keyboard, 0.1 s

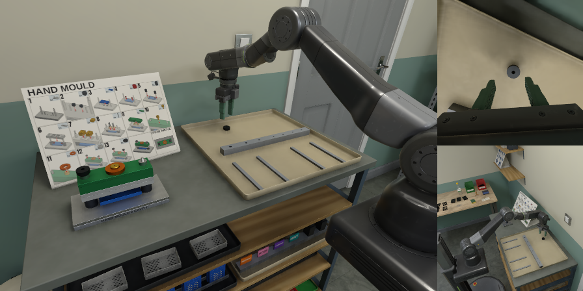R 44 418 1042, 0 100 0, 56 1 83, 52. Base. Camera 499, 1 48 88, 100 -3 0

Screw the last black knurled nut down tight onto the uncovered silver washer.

> d1 f7 w1
